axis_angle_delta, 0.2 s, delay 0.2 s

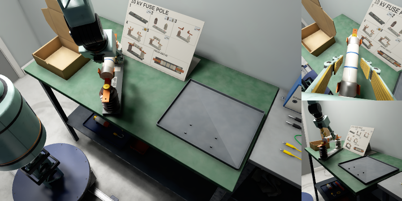R 473 -262 188, 44 30 -85, 56 -83 0, 76. Base. Camera -73 -871 918, 49 35 -80, 55 -83 -3

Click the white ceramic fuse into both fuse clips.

position: -3.3 0.2 7.0; rotation: -0.91 -0.10 0.39 0.1; gripper: 10.2
base: 0.0 0.0 0.0
